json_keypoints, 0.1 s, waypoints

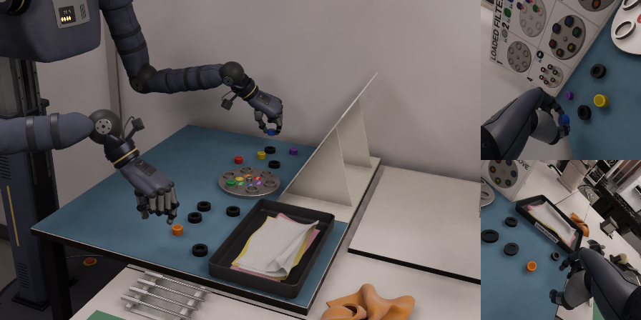R 503 -251 74, 0 0 -100, 100 5 0, 27, tips 15 18 124, 15 76 126, 6 44 74, -10 41 66, -22 39 60. L 538 361 64, -1 42 -91, -100 -2 0, 9, tips 15 -30 124, 15 -64 126, 6 -44 65, -10 -41 57, -21 -40 53. Base. Camera 1059 -1116 670, -35 84 -41, 92 40 2
{"right": {"points": [503.4, -250.1, 194.0, 480.0, -251.8, 74.0, 526.4, -249.4, 73.9], "thumb": [15.2, 18.3, 124.1], "index": [15.4, 76.1, 125.5], "middle": [6.4, 43.5, 74.2], "ring": [-9.9, 40.5, 66.2], "little": [-21.6, 39.1, 59.7]}, "left": {"points": [539.1, 310.4, 172.7, 523.6, 360.6, 63.8, 552.8, 361.2, 63.8], "thumb": [15.1, -29.5, 124.3], "index": [15.1, -63.6, 125.6], "middle": [6.2, -43.7, 65.4], "ring": [-10.1, -40.9, 57.4], "little": [-21.3, -40.2, 52.5]}, "base": [0.0, 0.0, 0.000]}

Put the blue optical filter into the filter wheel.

{"right": {"points": [502.7, -250.5, 193.7, 479.7, -251.4, 73.6, 526.0, -248.9, 73.7], "thumb": [15.3, 17.7, 124.1], "index": [15.4, 76.9, 125.2], "middle": [6.4, 43.1, 74.6], "ring": [-9.9, 40.5, 65.6], "little": [-21.2, 38.3, 59.1]}, "left": {"points": [549.8, 243.4, 185.9, 537.3, 293.2, 77.0, 557.3, 294.1, 76.9], "thumb": [16.2, -40.0, 121.4], "index": [16.6, -52.7, 122.6], "middle": [6.2, -44.7, 63.0], "ring": [-10.4, -41.2, 56.9], "little": [-21.0, -40.5, 51.3]}}
